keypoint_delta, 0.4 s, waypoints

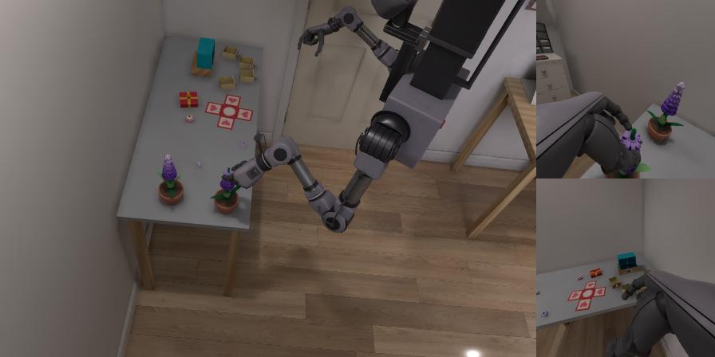R 328 1292 1658, -27 77 -58, -86 8 50, 45, tips 15 5 124, 24 87 126, 5 44 74, -11 40 66, -27 37 59. L 16 1311 964, -49 77 42, 57 -8 82, 21, tips 16 -20 125, 22 -67 126, 5 -45 63, -12 -43 56, -28 -40 51. Base. Camera 2296, 9 80 59, 99 -11 0

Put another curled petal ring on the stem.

R500500500496500502504500498t500499500i500500500m500500499r500500500l500500500 L510482499507499511493501491t499508500i501489500m500501507r500502506l501502505 B500500500
